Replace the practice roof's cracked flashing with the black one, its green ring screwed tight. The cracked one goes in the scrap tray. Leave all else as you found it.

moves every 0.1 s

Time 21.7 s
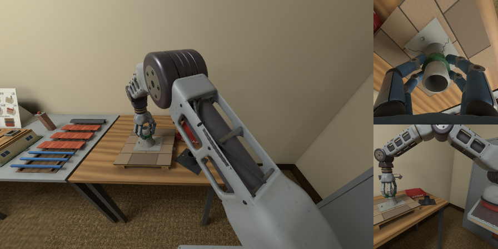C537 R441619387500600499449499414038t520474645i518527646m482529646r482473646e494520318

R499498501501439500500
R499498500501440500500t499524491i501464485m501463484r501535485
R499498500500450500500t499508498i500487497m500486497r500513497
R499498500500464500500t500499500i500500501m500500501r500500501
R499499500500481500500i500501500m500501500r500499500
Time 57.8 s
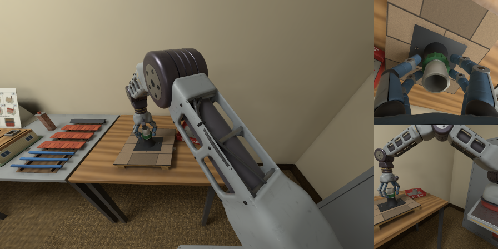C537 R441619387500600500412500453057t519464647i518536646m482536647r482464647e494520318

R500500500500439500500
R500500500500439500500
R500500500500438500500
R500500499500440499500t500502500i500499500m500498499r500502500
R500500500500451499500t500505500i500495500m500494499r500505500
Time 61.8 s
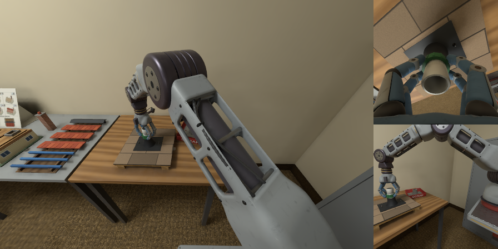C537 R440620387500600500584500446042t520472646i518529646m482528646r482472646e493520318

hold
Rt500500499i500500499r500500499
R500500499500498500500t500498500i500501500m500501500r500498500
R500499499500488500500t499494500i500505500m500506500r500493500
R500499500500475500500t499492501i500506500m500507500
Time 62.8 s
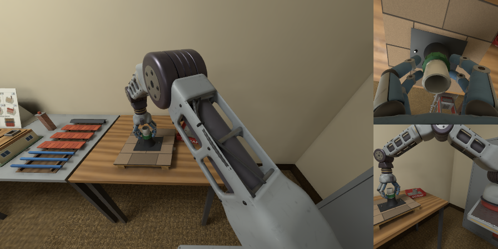C537 R441619387500600500594500534057t518464647i518536646m482536646r482464646e493520318

R501500500500439500500
R501500500500439500500
R501500500500439500500
R500500501500438500500
R500500501500438500500
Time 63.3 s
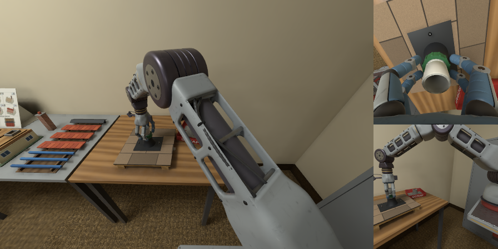C537 R441619387500600500513500599056t518464647i518536646m482536646r482464646e494520318

R500500500500439499500
R500500500500439499500
R499500500500439500500
R500500501500439500500
R500500500500439500500
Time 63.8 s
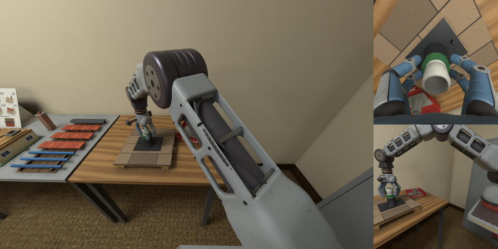C537 R441619387500600500418500557056t518464647i518536646m482536646r482464646e494520318

R500500500500438500500
R500500500500438499500
R500500500500439499500
R499500500500439500500
R500500500499439500500
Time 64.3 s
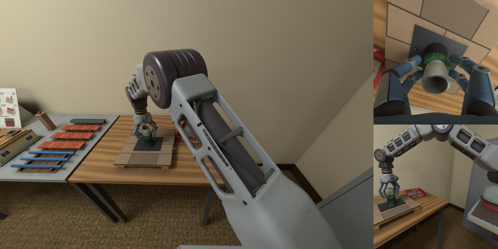C537 R441619387500600500412500453056t518464647i518536646m482536646r482464646e494520318

R500500500500439499500
R500500500500438500500
R500500499500438500500
R500500500500441500500t500502500i500499500m500499500r500501500
R499500500500451500500t500505500i500495500m500495500r500505500
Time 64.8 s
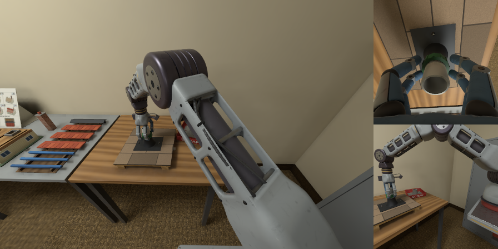C537 R441619387500600500501500400056t518464647i518536646m482536646r482464646e493520318

R500500500500464500500t500508500i500492500m500492500r500508500
R500500500500480500500t500510500i500489500m500489500r500511500
Rt500504499i500495499m500495499r500505499
R500500500t500514496i500481495m500481495r500519495
Rt500526489i500464485m500464484r500536485
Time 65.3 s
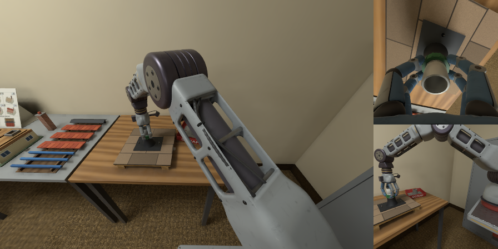C537 R441619387500600500534500406041t518472647i518529646m482528646r482471646e493520318

R500500500500502500500t500533485i500456478m500455477r500544478
R500500500500512500500
R500499500500525500500m500457478
R500499500500542500500
R500499500500554500500
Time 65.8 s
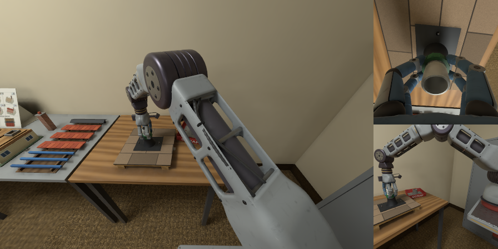C537 R441620387500600500501500400038t519474646i518527646m482527646r482473646e493520318

R500499500500560500500
R501499500500561500500
R501499500500561500500
R501499500500562500500
R501499500500562500500
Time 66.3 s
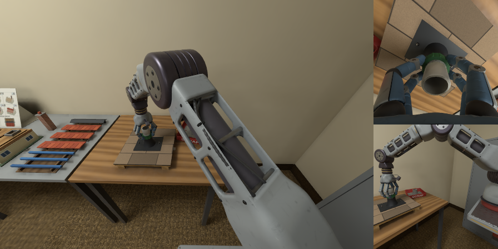C537 R441620387500600500412500452038t519474645i518527646m482527646r482473645e494520318

R501499500500561500500
R501499500500561500500
R501499500500562500500
R501499500500562500500
R501499500500561500500
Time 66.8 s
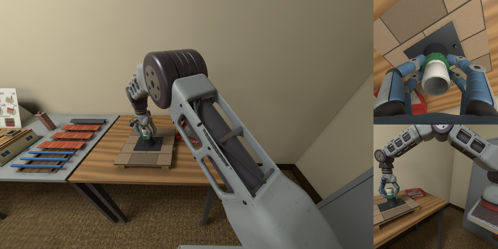C537 R441620387500600500417500556038t519474645i518528646m482527646r482473645e494520318

R501499500500561500500
R501499500500561500500
R501499499500562500500
R501499499500562500500
R501499499500561500500t499530487i501457478m501457478
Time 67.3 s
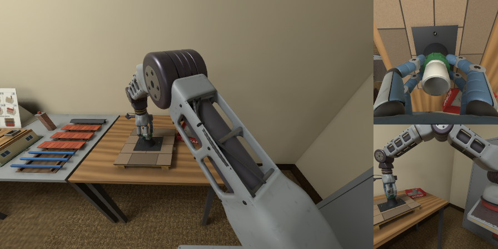C537 R441620387500600500512500599038t519474645i518528646m482527646r482473645e493520318

R501499499500561500500
R501499499500562500500
R501499499500562500500
R500499499500561500500
R500499499500561500500
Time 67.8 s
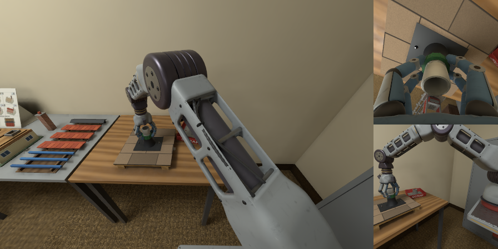C537 R441620387500600500590500544038t519474646i518527646m482527646r482473645e493520318

R500499499500561500500
R500499499500560500500t499523491i501466485m501466485r501533486
R500499499500550500500t500508498i500487497m500488497r500512497
R500499499500536500500t500499500i500500501m500500501r500500501
R500499499500520500500i500501500m500501500r500500501
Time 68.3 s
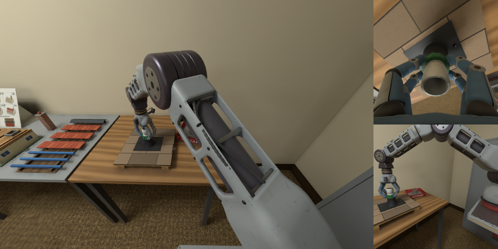C537 R441620387500600500587500450040t519472646i518528646m482527646r482472646e493520318

Rr500500499
Rt500501499i500500499m500500499r500500499
R500500500500498500500t500499499i500502499m500502499r500498499
R500500500500489500500t500494500i500506500m500507500r500494500
R500500500500477500500t499493501i500507501r500493501
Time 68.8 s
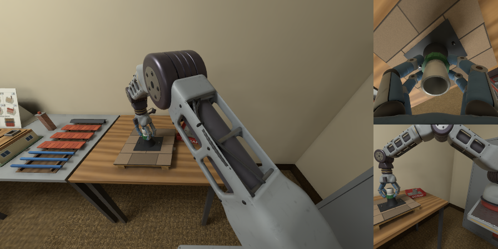C537 R441620387500600499584500445047t519469645i518532646m482531646r482468646e493520318

R500500500500462500500i500505501m500505501r500496501
R500500500500451500500t499498501
R500500500500445500500
R501500500500444500500t500501500
R501500500500444500500
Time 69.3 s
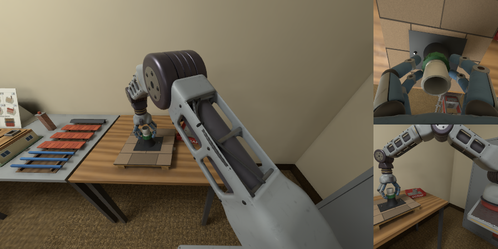C537 R441620387500600500597500526057t518464647i518536647m482536647r482464647e493520318

R500500500500444500500
R500500500500444500500
R500500500500444500500
R500500501500444500500
R500500501500444500500
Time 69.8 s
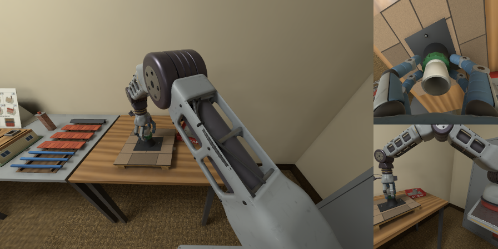C537 R441620387500600500530500595057t518464647i518536647m482536647r482464647e493520318

R500500500500444500500
R500500500500445500500
R500500500500445500500
R500500500500446500500t500502500i500498500m500498500r500502500
R500500500500455500500t500505500i500495500m500495500r500505500
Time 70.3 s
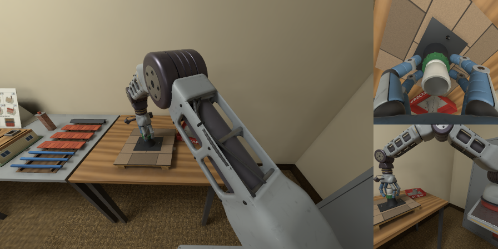C537 R441620387500600500437500578056t518464647i518536647m482536647r482464647e493520318

R500500500500467499500t500508500i500491500m500492500r500509500
R500500500500482499500t500510500i500489500m500489500r500511500
Rt500504499i500494499m500494499r500506499
Rt500514496i500479494m500480494r500520494
R500500500500502500500t500526490i500463484m500463484r500537484
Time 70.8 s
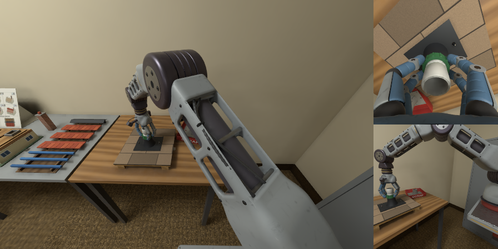C537 R441620387500600500416500555042t518472646i518529647m482529647r482472647e493520318

R500500500500511500500t500533485i500454476m500455476r500546476
R500500500500524501500
R500499500500540501500m500456477r500544476
R500499500500551500500
R500499500500557500500
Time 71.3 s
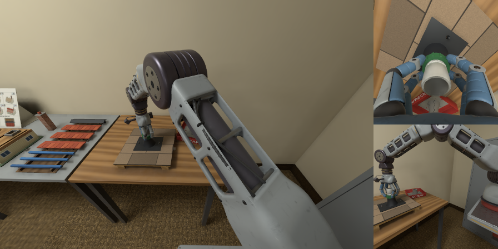C537 R441620387500600500455500589038t519474646i518528646m482527646r482473646e493520318

R500499500500558500500r500543477
R500499500500558500500
R500499500500558500500
R500499500501559500500
R500499500501558500500
